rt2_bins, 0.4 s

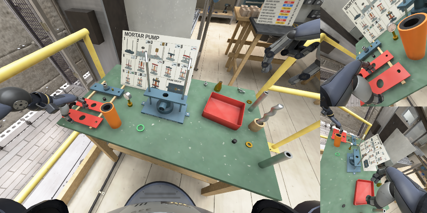R 375 -292 1092, 0 0 -100, 83 56 0, 43, tips 15 18 124, 23 75 126, 6 76 125, -10 40 66, -21 39 60. L 460 380 813, 0 0 -100, -95 31 0, 71, tips 15 -4 125, 24 -90 126, 6 -90 126, -10 -40 66, -21 -39 60. Base. Camera 127 0 1262, 64 0 -77, 0 -100 0

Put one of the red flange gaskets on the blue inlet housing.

0 128 128 128 128 128 128 143 128 128 128 128 128 128 128 128 128 128 128 128 128 128 128 128 128 105 127 128 128 94 128 125 128 128 129 128 128 130 128 127 128 128 129 128 128 128 128 128
